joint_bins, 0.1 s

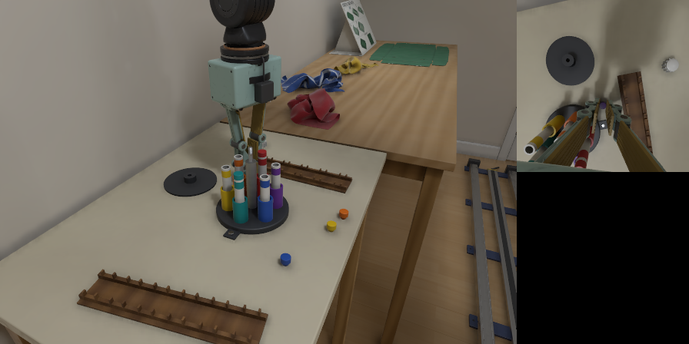R joints 10 50 100 0 30 10, 815 -138 33, 0 0 -100, -34 -94 0, 16. Torso joints 147. Camera 497 432 407, 40 -77 -50, -89 -45 -2

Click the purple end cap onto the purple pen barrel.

128 126 128 128 130 127 10 128
